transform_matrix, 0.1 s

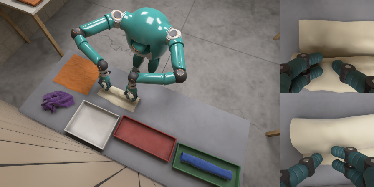R 546 -135 54, 26 1 -97, 0 100 1, 12, tips 0 -16 146, 12 13 146, -12 14 146. L 547 93 55, 26 -1 -97, -2 -100 0, 13, tips 0 16 145, 12 -15 147, -12 -14 146. Base. Camera 929 320 1116, -39 -15 -91, -40 91 2
right matrix: -0.965 0.001 0.260 0.546 0.003 1.000 0.006 -0.135 -0.260 0.007 -0.965 0.054; gripper: 0.012; thumb: 0.000 -0.016 0.146; index: 0.012 0.013 0.146; middle: -0.012 0.014 0.146
left matrix: 0.967 -0.018 0.256 0.547 -0.018 -1.000 -0.005 0.093 0.256 0.000 -0.967 0.055; gripper: 0.013; thumb: 0.000 0.016 0.145; index: 0.012 -0.015 0.147; middle: -0.012 -0.014 0.146
base: 0.000 0.000 0.000

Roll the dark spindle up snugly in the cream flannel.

right matrix: -0.966 0.001 0.258 0.547 0.002 1.000 0.004 -0.135 -0.258 0.004 -0.966 0.051; gripper: 0.014; thumb: 0.000 -0.016 0.145; index: 0.012 0.017 0.148
left matrix: 0.967 -0.018 0.253 0.547 -0.017 -1.000 -0.007 0.093 0.253 0.002 -0.967 0.052; gripper: 0.014; index: 0.012 -0.014 0.147; middle: -0.012 -0.016 0.147
